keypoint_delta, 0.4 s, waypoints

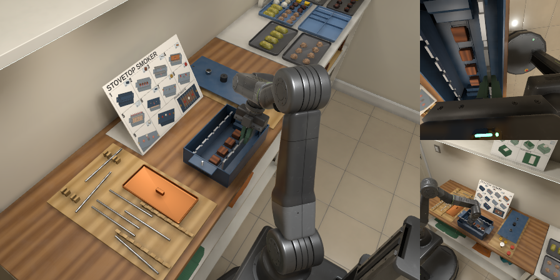R 189 924 822, -15 96 -22, 83 0 -56, 6. Base. Camera 1036, 5 75 66, 100 -7 0

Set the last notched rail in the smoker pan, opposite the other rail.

R501547500504500496495500503 B500500500
